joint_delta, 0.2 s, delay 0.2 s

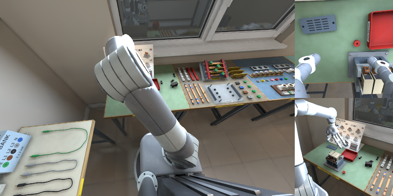R joints -64 33 -53 95 5 79 74, 559 239 141, -1 -1 -100, -3 -100 1, 105, tips 0 -65 177, 30 125 156, 0 64 178, -30 123 158. Torso joints 645. Base. Head -3 56. Camera 11 152 702, 56 -3 -83, -6 -100 0

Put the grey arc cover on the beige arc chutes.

R489593446424572563773480t500510499i500500500m500488500r500502499 B500500500
